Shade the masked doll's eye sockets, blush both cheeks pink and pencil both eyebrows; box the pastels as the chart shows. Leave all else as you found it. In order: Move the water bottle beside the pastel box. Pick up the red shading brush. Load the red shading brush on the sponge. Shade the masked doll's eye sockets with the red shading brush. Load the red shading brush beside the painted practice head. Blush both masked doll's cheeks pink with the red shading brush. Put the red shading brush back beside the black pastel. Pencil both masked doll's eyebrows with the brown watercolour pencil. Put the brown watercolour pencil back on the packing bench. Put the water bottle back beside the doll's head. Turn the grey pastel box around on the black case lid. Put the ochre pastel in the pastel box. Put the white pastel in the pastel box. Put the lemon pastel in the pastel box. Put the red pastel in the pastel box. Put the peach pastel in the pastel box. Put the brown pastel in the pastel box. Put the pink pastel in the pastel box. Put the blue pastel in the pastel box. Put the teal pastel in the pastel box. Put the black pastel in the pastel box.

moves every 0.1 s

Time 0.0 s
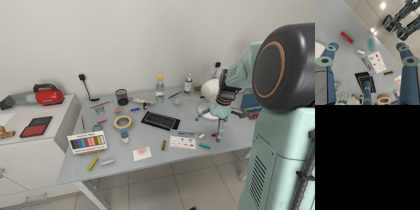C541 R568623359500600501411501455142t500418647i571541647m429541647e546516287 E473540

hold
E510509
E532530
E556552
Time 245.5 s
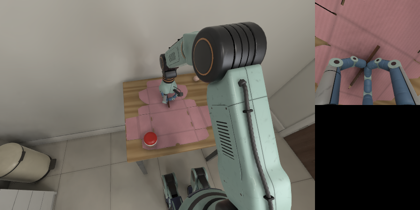C556 R514657366501599488401499485002t500488631i504505633m494505633e532540309 E490556

hold
hold
hold
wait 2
R500501500
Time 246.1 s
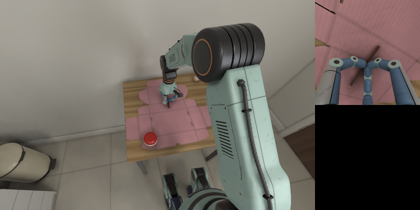C556 R514657366501599488401499485002t500488631i504505633m494505633e532540309 E490556

R500502500
R500503500
R500503500
R500503500
R500500500
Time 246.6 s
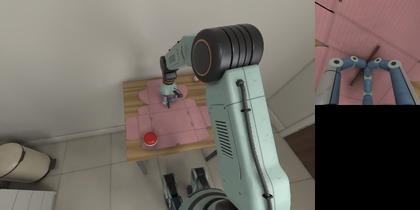C556 R514658366501599488401499485002t500488631i504505633m494505632e532541310 E490556

hold
hold
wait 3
R499500499i486489484m516490485
Rt500506496i494494491m508494491
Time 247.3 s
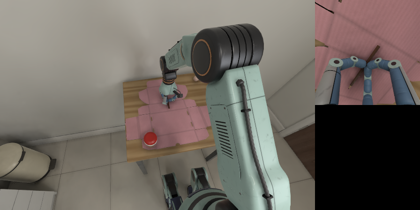C556 R514658366501599488401499485002t500488631i504505633m494505632e532540310 E490556

R500500500t500497500i506501498m496501498
Rt500492501i513505500m489505500
Rt500491502i512505501m489505501
Rt500494501i509504501
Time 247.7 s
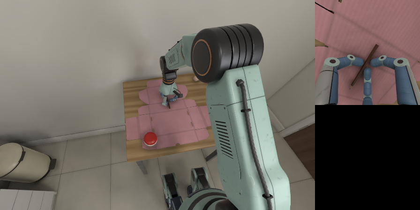C556 R514658366501599488401499485021t500480633i515509632m485509632e532540310 E490556

Rt500498500
Rm497502501
hold
Rt500501500m497502501
hold
Rm498501502
Rm498501502
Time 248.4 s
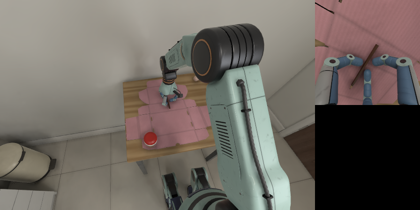C556 R514658366501599488401499485025t500480632i518510632m482510632e532540310 E490556

R500497500
R499487499
R498474495
R494461486501502500500m501499499
